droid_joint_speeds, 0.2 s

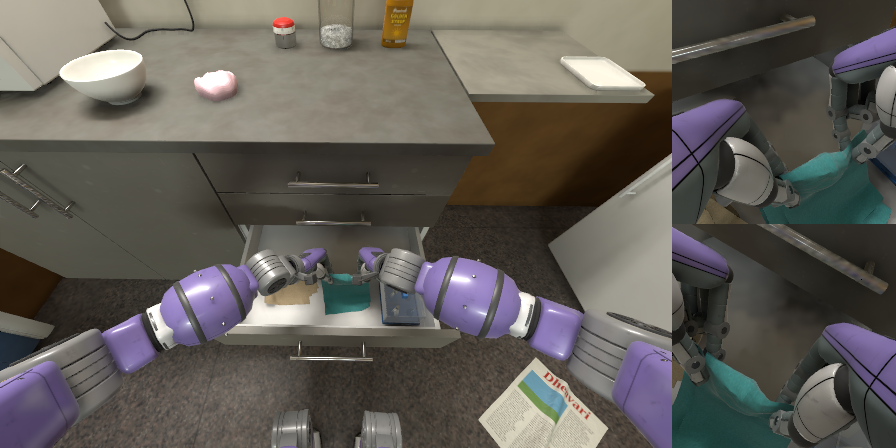R joints 63 35 -72 96 17 -52 68, 458 -67 564, -14 18 -97, 99 9 -13, 0, tips 14 40 123, 17 54 124, 7 45 63, -10 43 55. L joints 56 31 -62 89 33 -35 50, 458 14 564, -18 -43 -88, -97 22 9, 0, tips 14 -40 126, 17 -53 126, 6 -45 63, -10 -43 56. Torso joints 322. Base. Head 0 54. Camera 187 0 1192, 58 0 -81, 0 -100 0

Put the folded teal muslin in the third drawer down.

[0.19, -0.19, -0.04, -0.53, 0.47, 0.17, -0.32, 1.00, 0.000, 0.000, 0.000, 0.000, 0.000, 0.000, 0.000, 0.000, 0.000, 0.000, 0.000, 0.000, 0.28, -0.18, -0.19, -0.56, 0.57, 0.14, -0.35, 1.00, 0.000, 0.000, 0.000, 0.000, 0.000, 0.000, 0.000, 0.000, 0.000, 0.000, 0.000, 0.000, 0.000, 0.000, 0.000, 0.00, 0.00, 0.00]
